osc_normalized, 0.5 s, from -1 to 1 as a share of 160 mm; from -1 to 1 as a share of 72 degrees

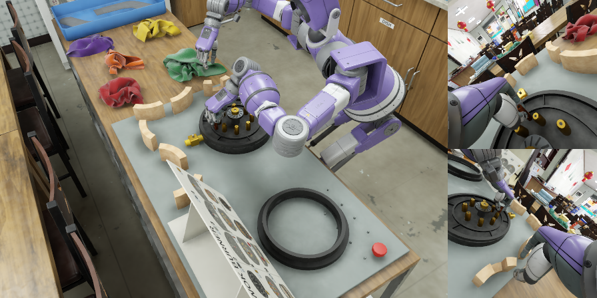R 481 -174 145, 0 0 -100, 71 70 0, 15, tips 15 26 124, 15 68 125, 7 43 74, -10 40 66. L 516 86 79, 4 0 -100, -98 -19 -4, 0, tips 14 -42 121, 16 -63 125, 6 -45 62, -11 -43 56. Base. Camera 679 1052 967, -13 -68 -73, -97 23 -4

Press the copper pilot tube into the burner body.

[0.000, 0.000, 0.000, 0.000, 0.000, 0.000, 0.69, 0.000, 0.000, 0.000, 0.000, 0.000, 0.000, 0.000, 0.000, 0.000, 0.000, 0.000, 0.000, -0.017, -0.003, -0.031, 0.000, 0.000, 0.000, 1.00, -0.006, 0.002, 0.004, 0.000, 0.000, 0.000, 0.000, 0.000, 0.000, 0.000, 0.000, 0.000, 0.000, 0.000, 0.000]
